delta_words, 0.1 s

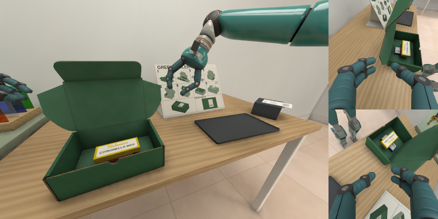R 46 85 383, -50 83 -24, -84 -41 35, 34, tips 0 -26 146, 12 25 147, -12 25 147. L -368 76 264, 62 65 43, 56 2 -83, 34, tips 0 26 145, 12 -25 147, -12 -25 147. Base. Head -19 24. Camera 1062, 0 40 92, 100 0 0

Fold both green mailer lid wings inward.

R left 2 down 1 away 14 tipnear 8 cw 13 close 1t500500500i500500500m500500500 L right 0 open 1t500500500i500499500m500500500 B500500500
